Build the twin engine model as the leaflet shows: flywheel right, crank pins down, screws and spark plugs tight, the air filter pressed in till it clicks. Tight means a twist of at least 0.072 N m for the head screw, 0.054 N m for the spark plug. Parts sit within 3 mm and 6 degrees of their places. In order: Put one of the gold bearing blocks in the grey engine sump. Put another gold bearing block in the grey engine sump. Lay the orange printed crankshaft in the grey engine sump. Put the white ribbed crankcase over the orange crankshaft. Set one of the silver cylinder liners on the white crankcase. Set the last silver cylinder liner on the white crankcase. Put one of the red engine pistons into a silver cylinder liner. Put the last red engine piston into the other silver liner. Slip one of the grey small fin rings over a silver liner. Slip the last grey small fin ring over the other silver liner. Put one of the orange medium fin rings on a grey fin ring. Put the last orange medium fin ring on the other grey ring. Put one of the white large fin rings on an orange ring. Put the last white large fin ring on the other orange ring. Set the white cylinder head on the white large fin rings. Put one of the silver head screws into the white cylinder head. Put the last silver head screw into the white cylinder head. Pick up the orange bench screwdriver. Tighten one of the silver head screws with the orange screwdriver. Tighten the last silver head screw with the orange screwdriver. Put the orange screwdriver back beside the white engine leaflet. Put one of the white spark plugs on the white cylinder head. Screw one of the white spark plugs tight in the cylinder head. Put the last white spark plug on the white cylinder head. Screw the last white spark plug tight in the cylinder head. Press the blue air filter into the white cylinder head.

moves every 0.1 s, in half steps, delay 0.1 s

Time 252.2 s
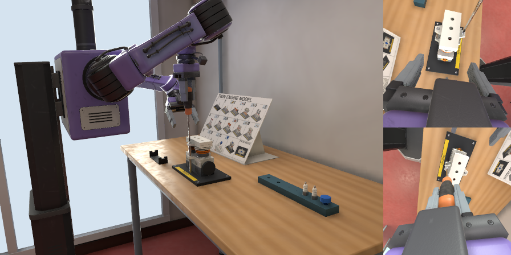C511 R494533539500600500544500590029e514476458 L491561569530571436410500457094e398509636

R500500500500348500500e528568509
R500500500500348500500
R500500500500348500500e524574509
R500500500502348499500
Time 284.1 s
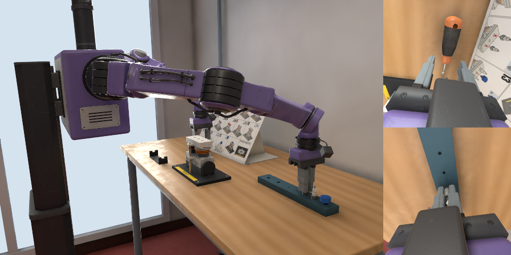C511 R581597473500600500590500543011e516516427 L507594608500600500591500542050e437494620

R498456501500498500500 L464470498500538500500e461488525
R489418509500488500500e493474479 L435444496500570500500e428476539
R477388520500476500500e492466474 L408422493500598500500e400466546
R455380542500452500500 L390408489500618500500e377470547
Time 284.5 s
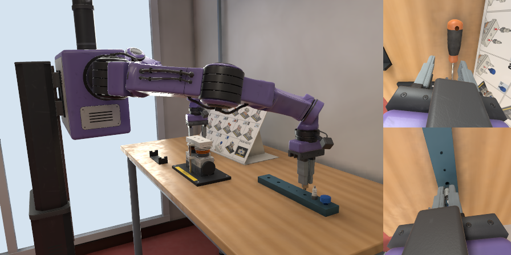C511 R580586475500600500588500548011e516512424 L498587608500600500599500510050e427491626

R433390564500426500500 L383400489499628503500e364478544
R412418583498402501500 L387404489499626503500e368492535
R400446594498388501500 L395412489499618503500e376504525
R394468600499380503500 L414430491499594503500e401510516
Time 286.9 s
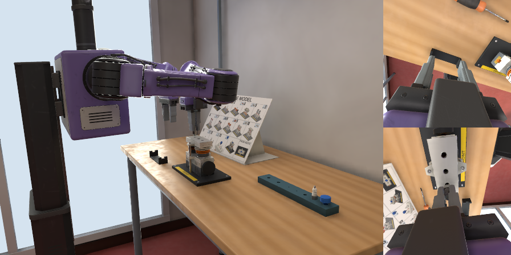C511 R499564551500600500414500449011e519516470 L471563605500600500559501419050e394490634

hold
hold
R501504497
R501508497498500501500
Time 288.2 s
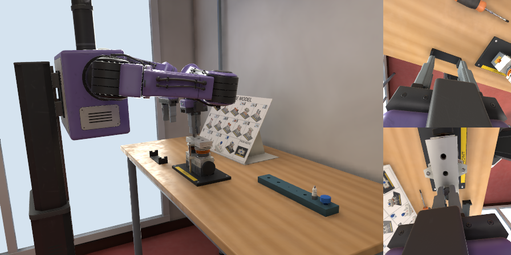C511 R499567551500600500414500449011e519518470 L471563605500600500559500419050e394490634

R500500500500596500500
R500500500500634500500e503462498
R500500500499644498500
R500500500499646498500e503454501
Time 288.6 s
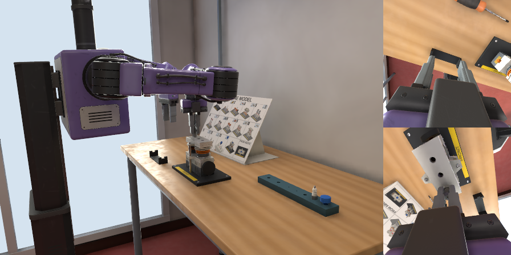C511 R499567551500600500400500500011e520512469 L471563605500600500559501419050e395489634

R500500500499646498500
R500500500499648498500e499456503
R500500500499648498500
R498500501499648498500
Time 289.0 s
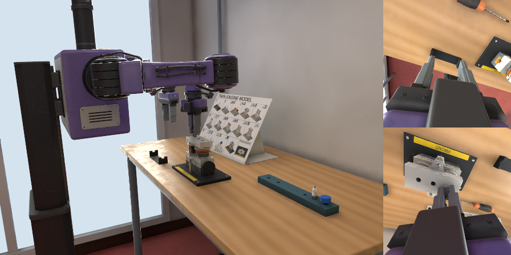C511 R500567551500600500443500582011e520504470 L471563605500600500559501419050e394489634

R498500501499646498500e494450506
R498500501499646498500
R498500501499646498500e490450506
R498500501499648498500
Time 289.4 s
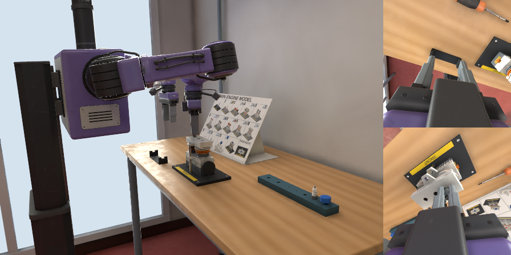C511 R500567551500600500525500597011e519495471 L471563605500600500559501419050e394489634

R498500501499648498500e485450511
R498500501499648498500
R498500501499646498500e482452513
R498500501499646498500
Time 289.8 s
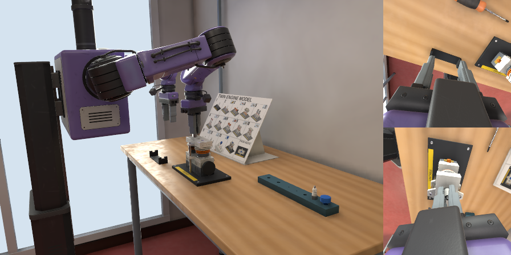C511 R500567551500600500590500544011e516486473 L471563605500600500559501419050e394490634

R498500501500646500500
R498500501500648500500e470444520
R498500501500648500500
R498500501500648500500e465450523
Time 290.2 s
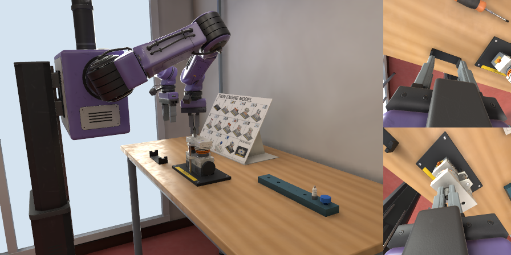C511 R499567551500600500592500461011e511477475 L471563605500600500559501419050e394490634

R499500503500646500500
R499500503500646500500e458450527
R498500501500646500500
R498500501500646500500e450452529
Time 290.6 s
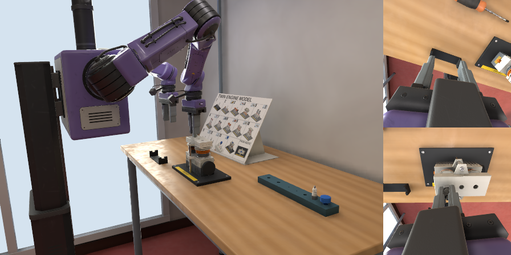C511 R499567551500600500530500405011e504468480 L471563605500600500559501419050e394489634

R498500501500648500500
R498500501500648500500e443460533
R498500501500648500500
R498500501499646498500e438468536
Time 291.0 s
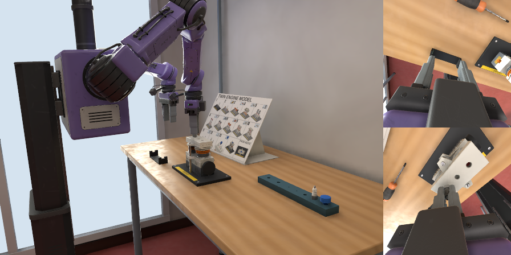C511 R499567551500600500456500410011e494460485 L471563605499600500559501419050e394489634

R498500501499638498500
R500500500500598500500
R500500500500552500500
hold
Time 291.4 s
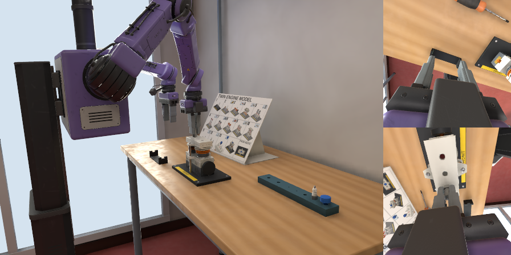C511 R500567551500600500408500461011e486456489 L471563605500600500559501419050e394490634

hold
hold
R498500501500498500510
R498500501500486500500
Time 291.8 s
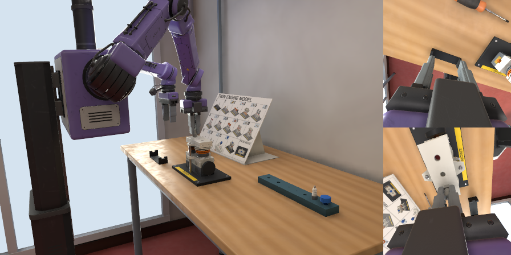C511 R499567551500600500407500464021e486456489 L471563605500600500559501419050e394490634

R500500500500446500500
R500500500500402500500e546520476
R502500499500370500500
R502500499500358500500e567538464
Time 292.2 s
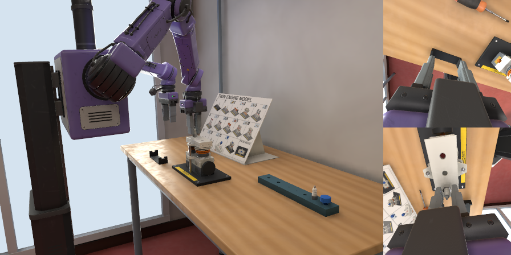C511 R499567551500600500424500435021e492459486 L471563605500600500559500419050e394490634

R502500499500356500500
R500500500500354500500e562546467
R500500500500354500500
R500500500500354500500e555552471
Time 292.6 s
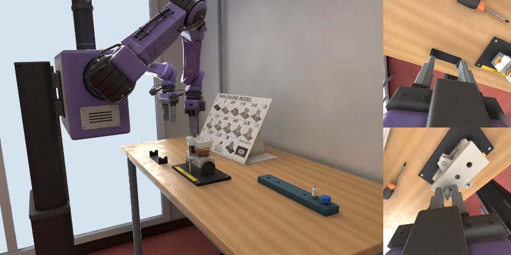C511 R499567551500600500499500400021e502466481 L471563605500600500559500419050e394490634

R502500499500354500500
R502500499498354501500e546556476
R502500499498354501500
R500500500500356500500e538558478
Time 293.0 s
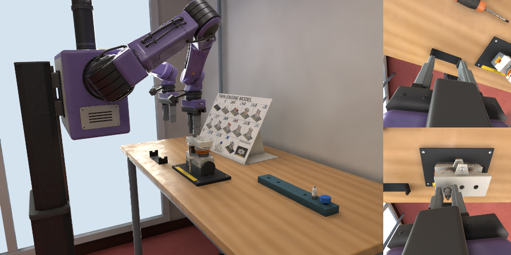C511 R499567551500600500575500434021e510475476 L471563605500600500559500419050e394490634

R500500500500356500500
R499502498500354500500e531560482
R500500500500354500500
R500500500500354500500e524558486
